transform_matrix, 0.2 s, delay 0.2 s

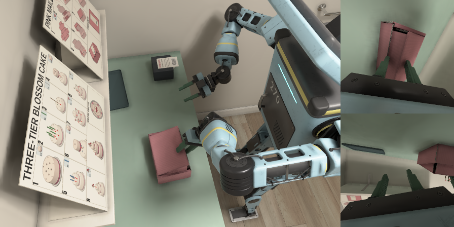R 401 -255 132, 92 17 -35, -29 89 -34, 50. L 443 25 105, 58 7 -81, 81 10 58, 42. Base. Camera 558 560 1184, -6 -56 -83, -99 12 0
right matrix: -0.259 -0.293 0.920 0.401 -0.414 0.895 0.169 -0.255 -0.873 -0.337 -0.353 0.132; gripper: 0.050
left matrix: -0.121 0.806 0.579 0.443 0.993 0.097 0.073 0.025 0.003 0.583 -0.812 0.105; gripper: 0.042
base: 0.000 0.000 0.000

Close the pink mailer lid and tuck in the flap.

right matrix: -0.215 -0.400 0.891 0.374 -0.667 0.727 0.165 -0.337 -0.713 -0.559 -0.423 0.133
left matrix: -0.119 0.942 0.312 0.441 0.993 0.111 0.042 0.026 0.005 0.315 -0.949 0.100
base: 0.000 0.000 -0.001
